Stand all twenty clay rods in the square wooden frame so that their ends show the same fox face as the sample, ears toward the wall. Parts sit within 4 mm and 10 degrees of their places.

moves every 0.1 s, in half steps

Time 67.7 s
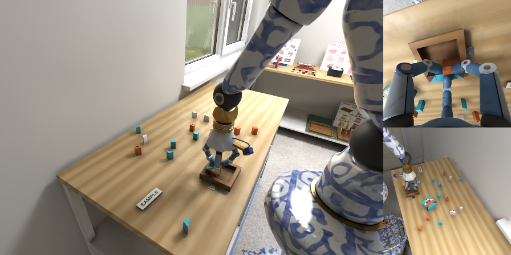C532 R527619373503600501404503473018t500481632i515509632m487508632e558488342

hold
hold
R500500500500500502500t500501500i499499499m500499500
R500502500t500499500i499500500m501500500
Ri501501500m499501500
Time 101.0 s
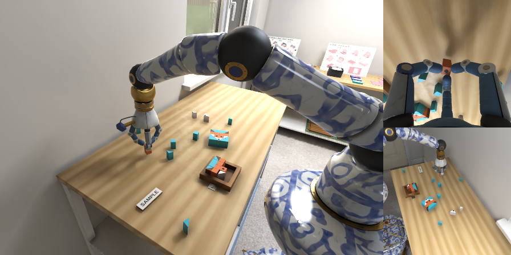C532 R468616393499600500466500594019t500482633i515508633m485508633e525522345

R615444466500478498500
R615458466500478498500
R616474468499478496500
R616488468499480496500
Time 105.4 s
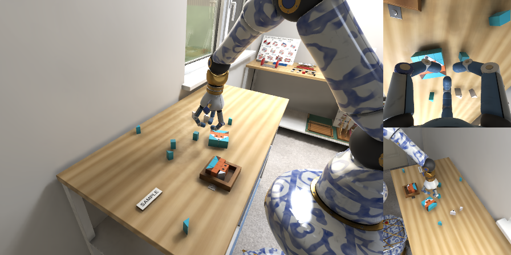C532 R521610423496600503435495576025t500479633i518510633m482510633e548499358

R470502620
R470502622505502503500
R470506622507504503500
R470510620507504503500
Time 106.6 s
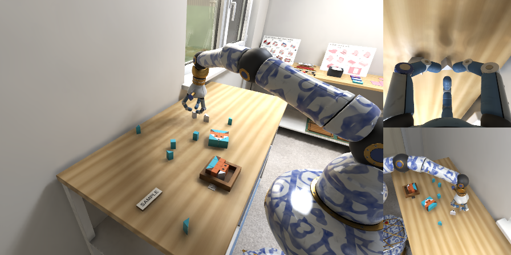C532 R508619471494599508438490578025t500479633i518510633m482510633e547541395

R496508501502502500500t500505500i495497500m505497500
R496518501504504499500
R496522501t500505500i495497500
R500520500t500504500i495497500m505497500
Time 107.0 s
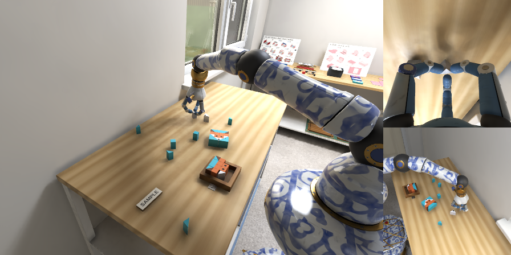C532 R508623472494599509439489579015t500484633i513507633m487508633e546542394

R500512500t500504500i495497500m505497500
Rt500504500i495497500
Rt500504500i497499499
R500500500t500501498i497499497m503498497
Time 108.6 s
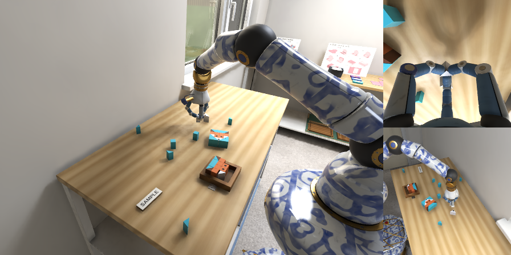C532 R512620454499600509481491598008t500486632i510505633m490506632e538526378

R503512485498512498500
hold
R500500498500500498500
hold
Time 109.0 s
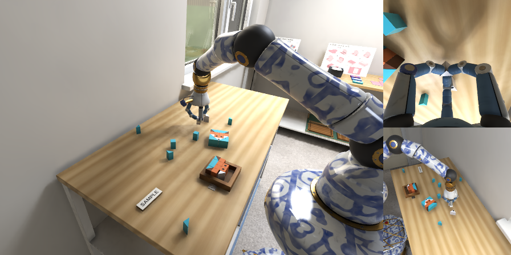C532 R512621453500600509484492598008t500486632i510505633m490506632e537526377

R500500500
R502506502496500501500
R502514502495500503500
R500514502
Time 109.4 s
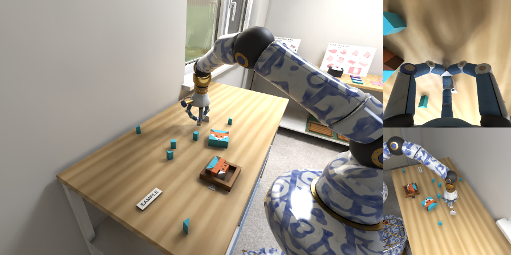C532 R512623453499600506484494599008t500486632i510505633m490506632e538527378

R500510502498500502500
R500504500
hold
hold
R500500500i498500499m502499499
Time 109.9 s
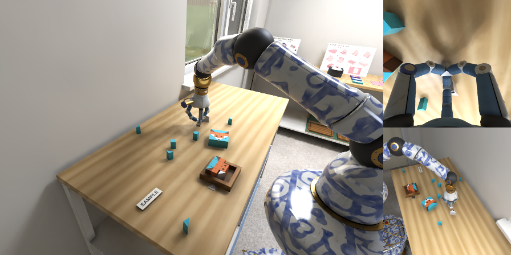C532 R512624453498600506484494599008t500486632i510505633m490506632e538528379

R500502500t500501500i499500500m501500500
Rt500499500i501500500m499500500
Rt500498500i501501500m499501500
R500492500t500497500i502501500m498501500
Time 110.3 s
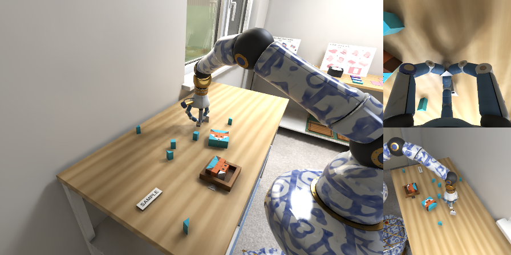C532 R512624453498600506484494599011t500485632i511506633m489506633e538528379

R500482500t500497500i502502500m498501500
R500478500t500495500i506503500m495503500
R500482500t500497500i505503500m495503500
R500490500493500497500
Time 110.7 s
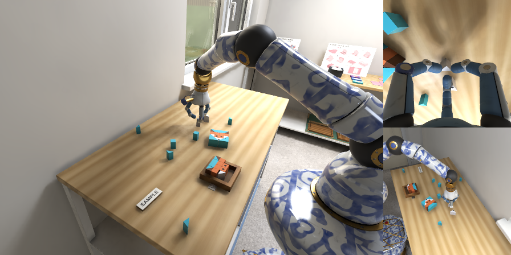C532 R512620453498600505484494599021t500480632i516508633m484509633e539526379

R502496498487498495500
Ri500501500
hold
hold
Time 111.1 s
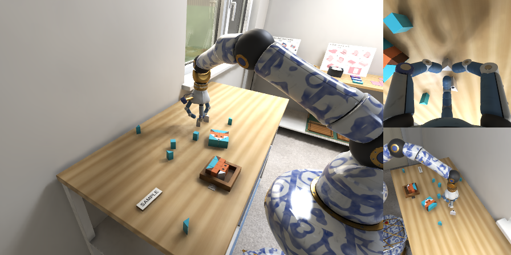C532 R512620452500600500483500599023t500480632i517510633m483509633e539529381

hold
hold
hold
R498506500500510500500t500505500i495497500m505498500
R498512500500518500500
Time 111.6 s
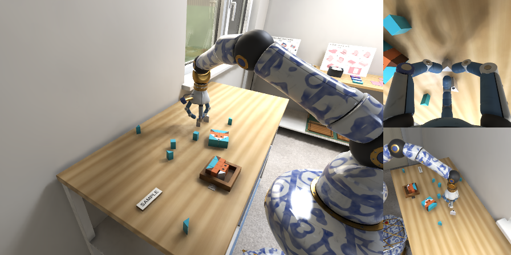C532 R512621452500600500488500599019t500483632i515509633m485509633e539529381

R500510500500514500500t500505500m505497500
R500502500t500504500i495497499m505497499
Rt500504500i495497499m505497499
Rt500504500i495497500m505497500
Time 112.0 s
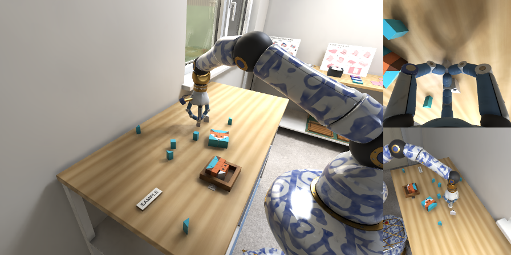C532 R512622453500600500492500600007t500488633i510505633m490506633e539530381

Rt500504500i496498500
Rt500500499i499499498m501499498
hold
hold
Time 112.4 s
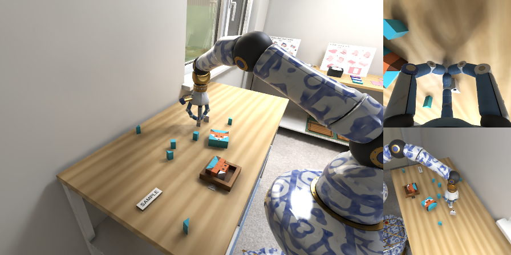C532 R512622453500600500492500600007t500487633i510505632m490506632e539530381

Ri498500499
R502498498
R507492484500502500500
R512482462500504500500
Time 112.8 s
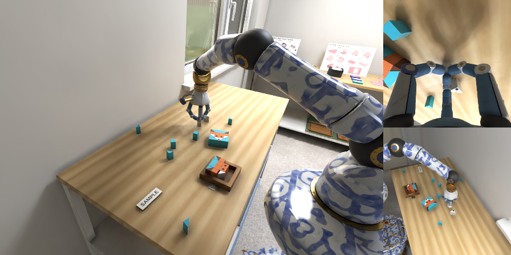C532 R513621450500600500493500600007t500487632i510505633m490506632e539529380

R522468425500510500500
R531456394500514500500e500408410
R540446376500518500500i499500499e511402397
R541446374498518498500m502500500
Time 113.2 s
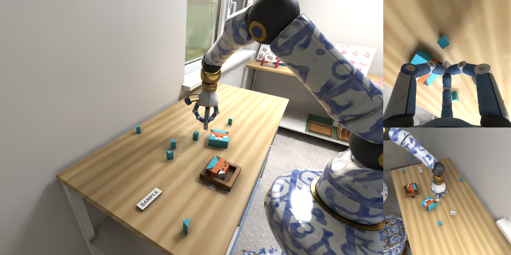C532 R520611429499600501504499600007t500487632i509505632m490506632e539511363

R541458374498518498500
R539474374497518497500
R539488374497518497500
R540496376498516498500m501499499
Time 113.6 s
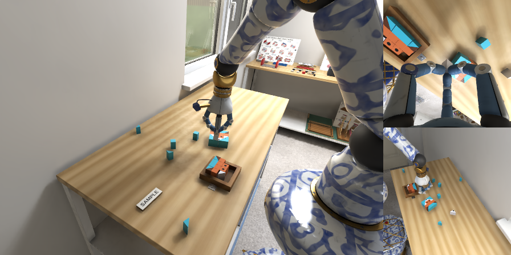C532 R528607403499600501516500599007t500487632i510505632m490506633e549495344

R540502376498516498500
R539508382497516497500e549466434
R530514407499514496500
R518516443500510498500
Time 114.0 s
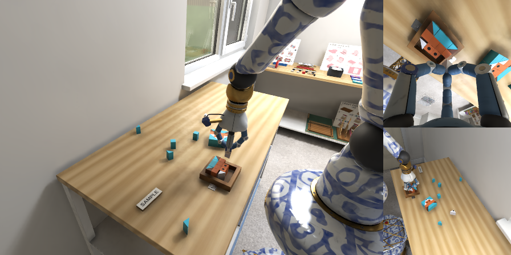C532 R535609381500600501526499597007t500487632i510505632m490506633e559487331

R508510473
hold
hold
hold
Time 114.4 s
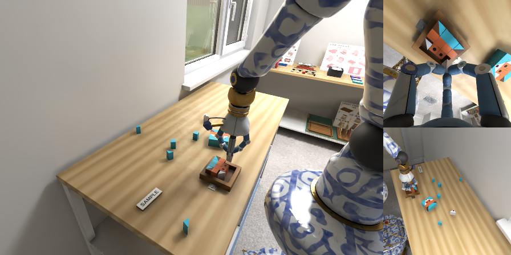C532 R536609379500600500527500596007t500487632i510505632m490506633e560487330

R498504500496496491500
R496508501493494485500
R496516501495496489500
R498518500
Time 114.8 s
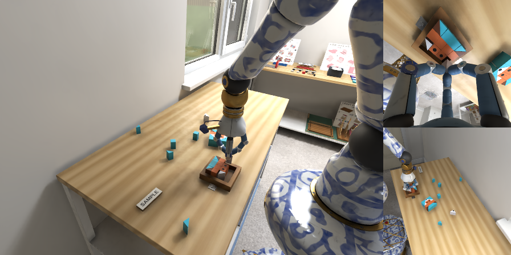C532 R536612379507600497525501597007t500487632i510505632m490506633e554490330

R495520497
R493522495
R493524495
R498522498
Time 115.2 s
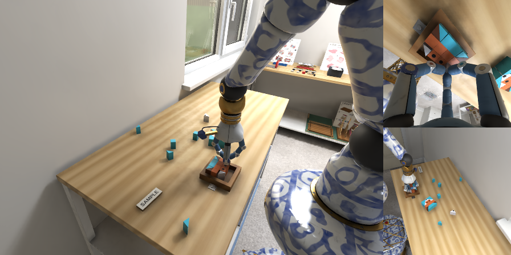C532 R534617378508600497525501597007t500487632i510505632m490506633e551492331

R498518500
R497514505
hold
hold
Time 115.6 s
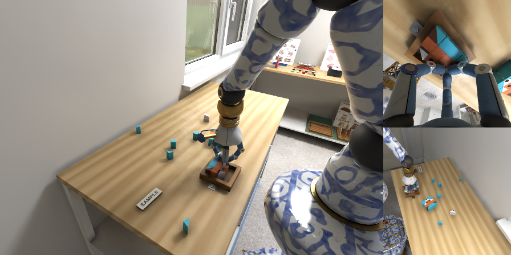C532 R534619379507600497525501597007t500487632i509505632m490506633e548494332

hold
hold
R502500500500502500500
R502502500i499500500
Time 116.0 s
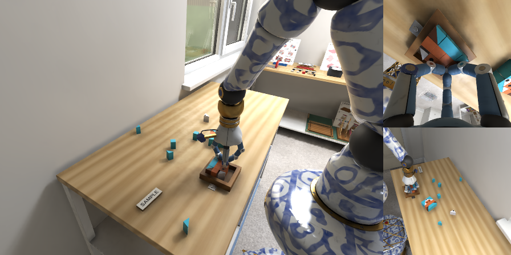C532 R534619379507600497525501597007t500487632i509505632m490506633e548494332

Rt500499500i501500500m499500500
R500500500t500498500i501501500m499501500
R500494500t500497500i502501500m498501500
R500488502t500494500i507504500m494504500
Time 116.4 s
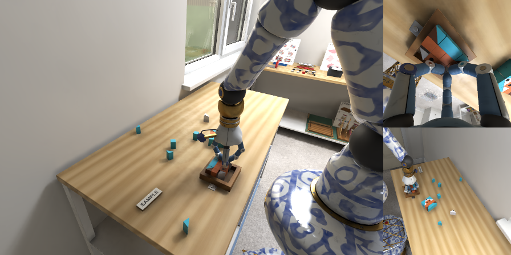C532 R534619379507600497525501597011t500485632i511506632m489506633e549494332

R498478517t500493500i509505500m492505500
R494470538500498500500t500494500
R492464574500496502500
R487464605500496502500
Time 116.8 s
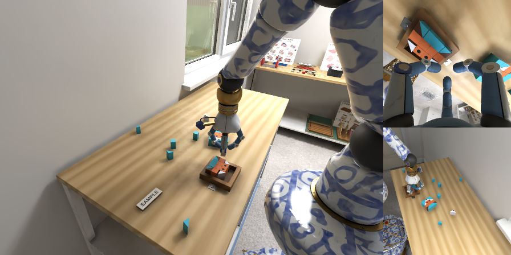C532 R533612390506600497524501597027t500478632i519510632m482511633e550493335

R484476620500496502500
R485492622501496504500
R487500624503494503500e468546575
R485500624503494503500e473550578
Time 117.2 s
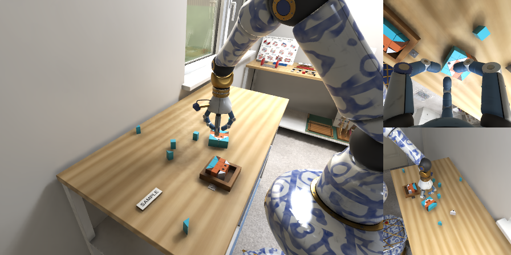C532 R529610416505600498520501598028t500478632i519511632m481511633e544501350

R483500623503494503500e480552583
R485502622501496506500e489554587
R485508624503496505500
R485516624503494505500
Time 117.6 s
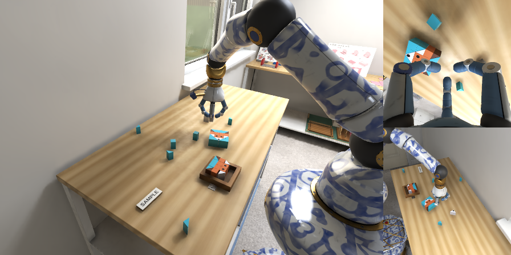C532 R526611441503600498517501599028t500478632i519511632m481511633e540513368

R483528625
R484540619503496505500
R487542589503496505500
R492534557
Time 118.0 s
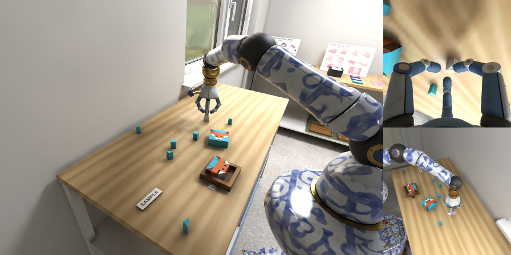C532 R523618463501600498514501599028t500478632i519511632m481511633e544531388

R496518526
hold
R498500500
hold
Rt500503500i498499500m502498500
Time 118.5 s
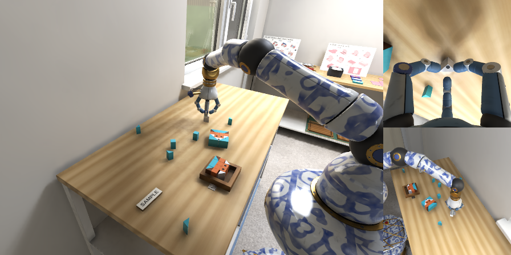C532 R523620465500600499514501599028t500478632i519511632m481511633e545535390

R498506502500498502500t500506500i496498500m504497500
R497512503m504497500
R498510502t500504500i496498500m505497500
R500504502502500500500t500503500i496498500m505498500
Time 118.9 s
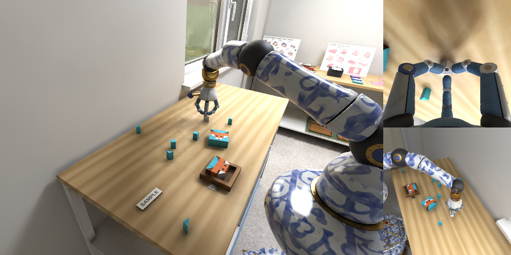C532 R522622465499600499513501599018t500484632i516509632m485508633e545536391

Rt500503500i496498500m505498500
R500498500t500504500i496498500m505497500
Rt500502500i496498500m500499500
Rt500500499i499499499m502498498
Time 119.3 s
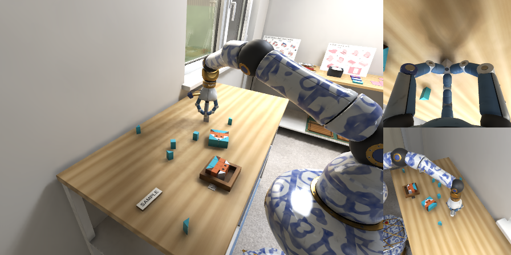C532 R522622465500600500513500599012t500486633i513507633m489507634e545536391

Rt500501498i498499498m503498497
hold
R500500500
R500498498500498500500
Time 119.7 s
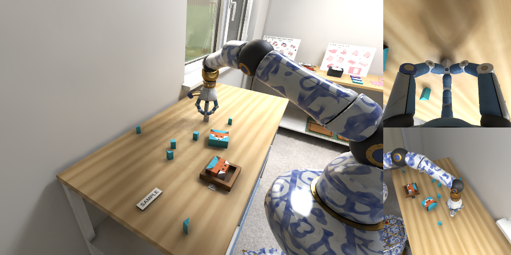C532 R522622465500600500513500599012t500485633i513507633m488507633e545536391

R502492483500488500500
R506482464500476500500
R510468428500454500500
R514456398500432500500e496396419
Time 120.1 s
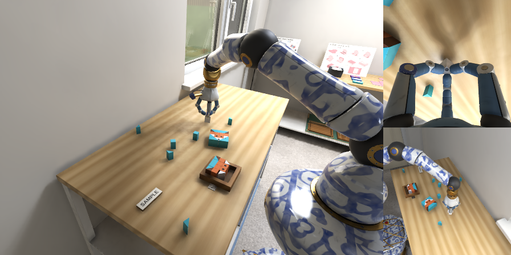C532 R524618458499600500495499600012t500485632i513507633m489507633e543526384

R516446381500422500500
R518444379500420498500
R518458379497420497500
R518474379497420497500
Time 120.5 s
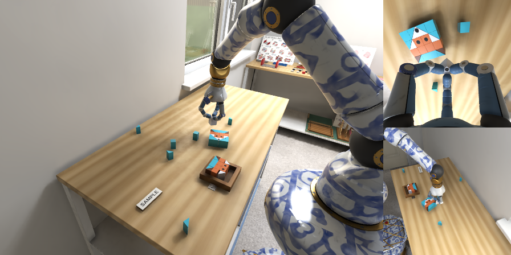C532 R527608433499600501442498581012t500485632i513507633m489507633e548503366

R516488381497420497500
R518494379498418498500
R518498379498420498500
R518498381500422498500
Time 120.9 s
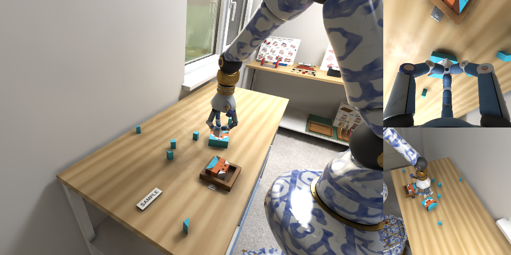C532 R531607408499600500407499537012t500485632i512507633m489507633e560490354

R518498379500420498500
R516500381498420498500
R516504381498420498500
R516506388500424498500
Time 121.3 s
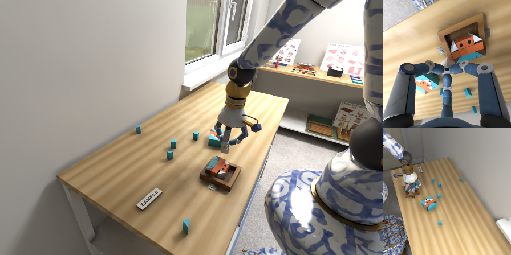C532 R535607383499600500402499480012t500485632i513507633m489507633e571483344

R513510413500442498500
R508514445498462498500
R502512475498482498500
hold
